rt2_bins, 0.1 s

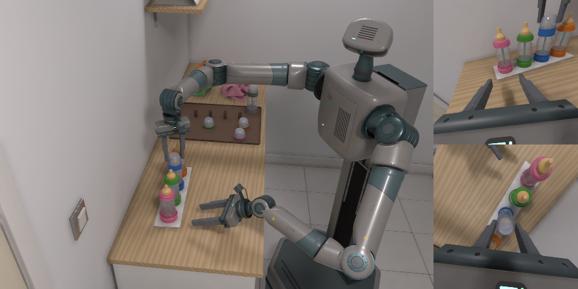R 711 -212 166, 1 0 -100, 100 -1 1, 53. L 687 30 59, 72 -56 -42, -61 -79 0, 76. Base. Camera 1009 1047 1111, -29 -77 -57, -94 35 1

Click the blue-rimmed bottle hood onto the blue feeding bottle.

0 128 128 127 128 128 128 156 128 128 128 128 128 128 103 128 128 128
